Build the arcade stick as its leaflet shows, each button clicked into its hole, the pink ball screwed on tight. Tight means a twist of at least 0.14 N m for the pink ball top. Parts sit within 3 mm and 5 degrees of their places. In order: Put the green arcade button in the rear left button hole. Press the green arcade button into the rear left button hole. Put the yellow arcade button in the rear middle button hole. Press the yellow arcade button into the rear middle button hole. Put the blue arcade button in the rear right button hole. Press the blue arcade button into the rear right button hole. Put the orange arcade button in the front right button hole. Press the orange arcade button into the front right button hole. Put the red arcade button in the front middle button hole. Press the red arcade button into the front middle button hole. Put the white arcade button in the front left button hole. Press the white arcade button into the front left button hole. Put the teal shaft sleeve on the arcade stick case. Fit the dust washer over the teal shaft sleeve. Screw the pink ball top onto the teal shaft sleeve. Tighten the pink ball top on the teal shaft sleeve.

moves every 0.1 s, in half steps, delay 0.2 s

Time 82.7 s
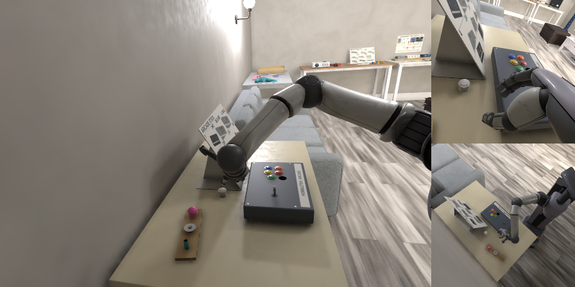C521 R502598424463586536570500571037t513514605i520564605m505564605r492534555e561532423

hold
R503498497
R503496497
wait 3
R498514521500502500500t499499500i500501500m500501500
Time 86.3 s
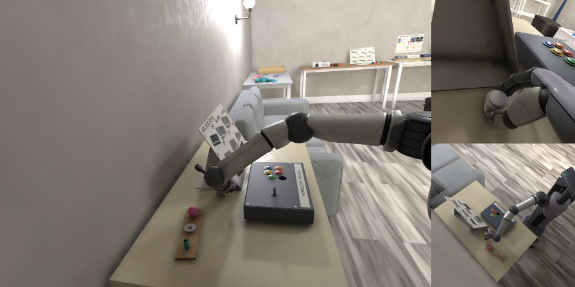C521 R495630458469586540579500561023t513521604i520558605m505557605r492534553e555558422

R516424487500494500500r500500498
R533408476499490499500
R558408456499484499500r500500498
R579422441497482497500
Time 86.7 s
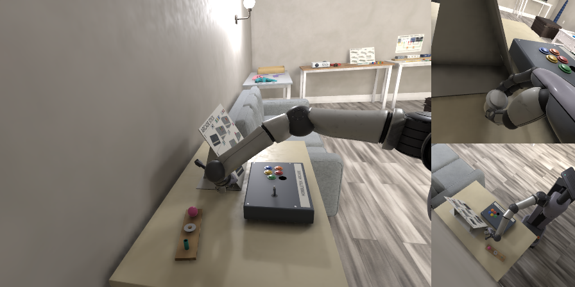C521 R496621457468586539577500563023t513521604i520557605m506557605r492534551e558550426

R599444430499480496500r500501498
R612462426497480494500
R623474437497478494500e580472564
R632480457496478496500r500501499
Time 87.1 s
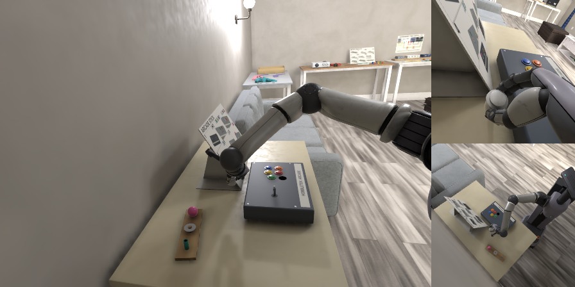C521 R509611447465587535570499571023t513521604i520557605m506557605r492535548e569537436

R636482489496478496500
R631482516496480496500
R612486530496482496500
R588492537497486497500
